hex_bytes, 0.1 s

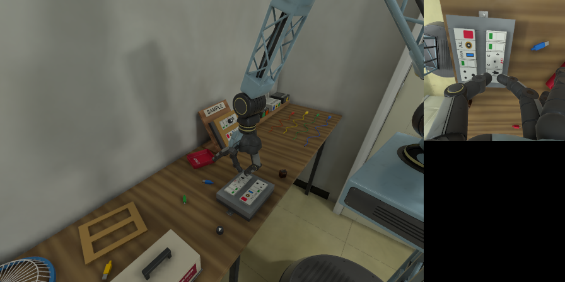R 116 524 628, 0 100 0, -76 0 65, 9, tips 0 -17 176, 30 123 158, 0 15 178, -30 119 162. Camera 1431, -1 53 85, 100 2 0

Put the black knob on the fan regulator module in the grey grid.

93F7B77E3800800800DAF8007D67FD8008008008008307FE8007F0810
